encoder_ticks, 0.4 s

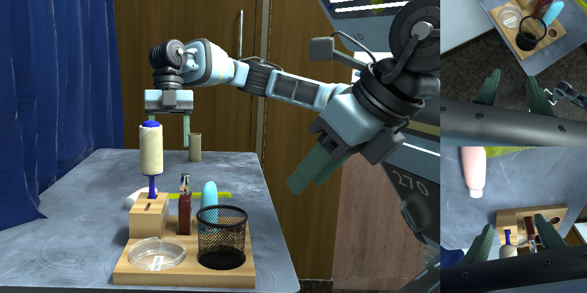R joints 144 55 -95 85 -64 87 -52, 583 -305 163, 4 36 -93, -99 12 0, 65. L joints 142 62 -79 122 107 -70 5, 479 173 224, 30 -51 -80, -86 -51 0, 42. Torso joints 250. Base. Camera 712 589 373, -26 -94 -24, -96 27 3
3681,2670,972,3011,1314,3040,1458,65,3667,2748,1152,3439,3270,1247,2106,42,250,0,0,2048

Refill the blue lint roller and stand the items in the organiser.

3610,2745,998,2987,1354,2914,1471,65,3667,2748,1152,3439,3270,1247,2106,42,250,0,0,2048
